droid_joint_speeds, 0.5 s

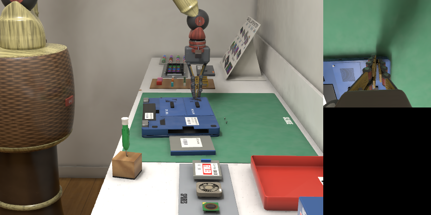R joints -21 38 32 75 0 36 -85, 628 230 50, -1 0 -100, 96 27 -1, 4. Torso joints 299. Base. Camera 939 -1522 511, -24 93 -28, 97 25 -1

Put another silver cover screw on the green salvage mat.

[0.00, -0.02, -0.01, 0.01, 0.00, 0.02, 0.00, 1.00, 0.000, 0.000, 0.000, 0.000]
